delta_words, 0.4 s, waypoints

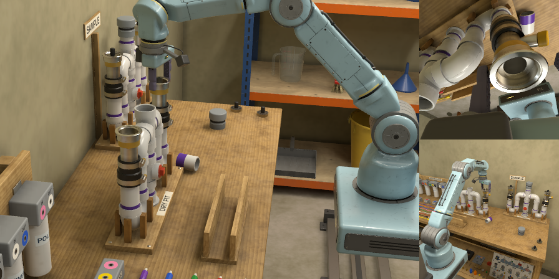R -123 624 1656, 0 100 0, 39 0 92, 71. Base. Camera 903, 1 42 91, 100 -3 0

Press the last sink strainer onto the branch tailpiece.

R left 1 up 16 near 2 tipaway 0 B500500500
